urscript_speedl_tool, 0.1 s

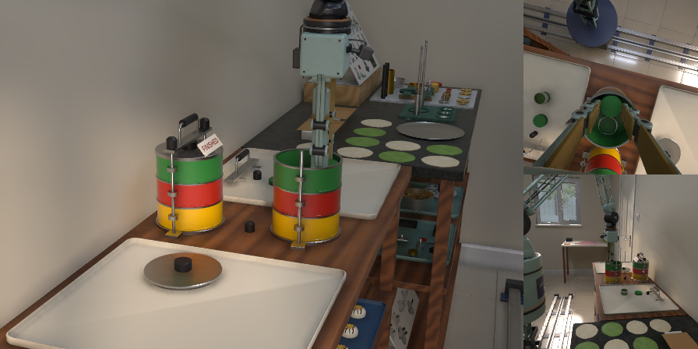R 124 405 1356, 0 100 0, -22 0 -98, 52. Camera 573, 0 31 95, 100 -2 0

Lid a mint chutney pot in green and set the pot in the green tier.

speedl(in_tool([0.000, -0.001, 0.017, 0.00, 0.00, 0.00]), a=5)
rq_move(191)
